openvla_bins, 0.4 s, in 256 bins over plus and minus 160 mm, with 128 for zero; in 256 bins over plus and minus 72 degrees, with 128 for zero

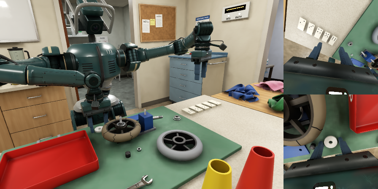R -181 140 666, 4 95 31, -87 19 -46, 50. L 280 -87 748, 5 95 31, -70 25 -67, 56. Base. Camera 360, -5 -95 -31

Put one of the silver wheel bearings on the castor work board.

129 107 119 128 128 128 106 128 128 128 128 128 128 130 128 128 128
